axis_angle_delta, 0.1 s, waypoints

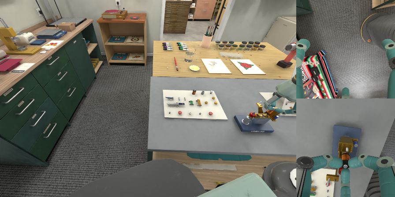R 276 -670 132, 0 0 -100, -74 67 0, 13, tips 0 -15 132, 13 7 133, -13 7 133. L 336 442 398, 0 0 -100, 0 -100 0, 142, tips 0 82 147, 71 -41 147, -71 -41 147. Base. Head -18 45. Camera 100 -27 566, 67 -22 -71, -31 -95 0

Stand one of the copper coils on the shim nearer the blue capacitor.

right position: 0.1 0.1 -1.4; gripper: 0.0; thumb: 0.0 0.5 -0.3; index: -0.6 -0.4 -0.4; middle: 0.7 -0.3 -0.4
left position: 0.0 0.0 0.0; rotation: -0.66 -0.75 0.07 0.1
base: 0.0 0.0 0.0
head: 1.0 -0.3
